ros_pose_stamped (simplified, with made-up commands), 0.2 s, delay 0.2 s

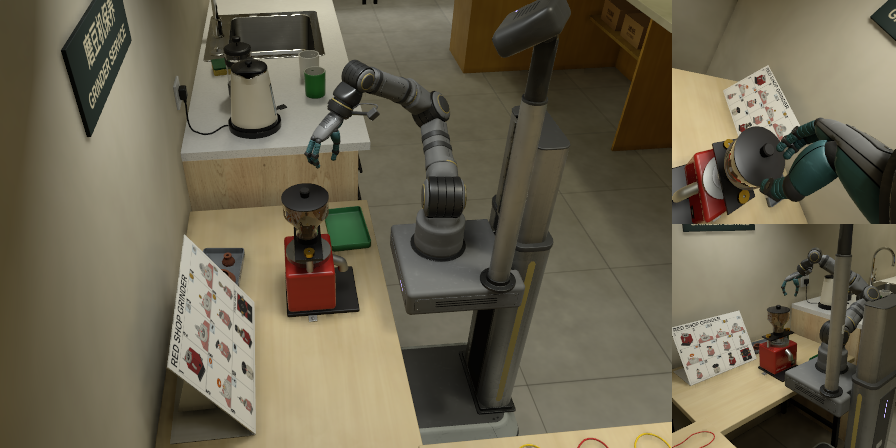R 361 -27 425, 2 1 -100, 86 50 2, 38, tips 13 14 105, 20 65 106, 5 64 105. Base. Camera 433 1270 1252, -6 -78 -62, -100 8 -1
pose: {position: {x: 0.3609, y: -0.0275, z: 0.4255}, orientation: {x: 0.498, y: 0.867, z: 0.008, w: 0.006}}
gripper: {position: 0.0377}
thumb: {thumb_x: 0.0130, thumb_y: 0.0143, thumb_z: 0.1048}
index: {index_x: 0.0197, index_y: 0.0650, index_z: 0.1057}
middle: {middle_x: 0.0048, middle_y: 0.0644, middle_z: 0.1052}
base: {forward: 0.0000, left: 0.0000, turn_left: 0.000}

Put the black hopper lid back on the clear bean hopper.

pose: {position: {x: 0.3366, y: -0.0425, z: 0.4325}, orientation: {x: 0.498, y: 0.867, z: 0.006, w: 0.003}}
gripper: {position: 0.0379}
thumb: {thumb_x: 0.0128, thumb_y: 0.0143, thumb_z: 0.1048}
index: {index_x: 0.0196, index_y: 0.0649, index_z: 0.1058}
base: {forward: 0.0002, left: -0.0001, turn_left: 0.000}
